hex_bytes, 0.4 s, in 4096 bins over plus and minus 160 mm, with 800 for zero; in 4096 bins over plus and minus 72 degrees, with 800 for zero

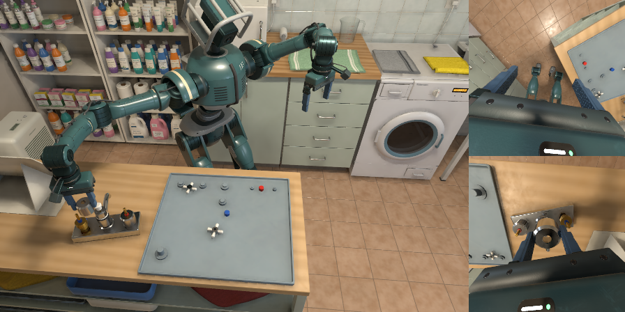R -492 789 645, 0 100 1, -98 0 -19, 49. L 282 645 991, 0 100 0, -75 0 -66, 110. Base. Camera 1837, -1 68 74, 100 2 0

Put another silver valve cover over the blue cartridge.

688A8993B80780384BB01800800800800800800000800800800
